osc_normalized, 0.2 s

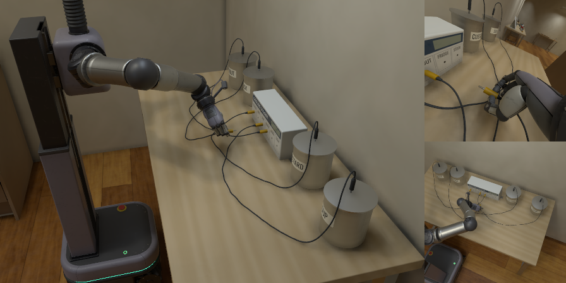R 498 -308 59, 46 -4 -89, -9 -100 0, 3, tips 15 27 90, 16 48 91, 6 37 55, -9 35 50. Base. Camera 185 -1408 795, 19 81 -56, 97 -24 -2

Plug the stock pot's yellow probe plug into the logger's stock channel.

[0.141, -0.233, -0.021, 0.002, -0.004, 0.018, 1.00, -0.003, 0.008, 0.000, 0.003, -0.013, 0.001, 0.000, 0.000, 0.000, 0.000, 0.000, -0.006, 0.000, 0.000, 0.000]
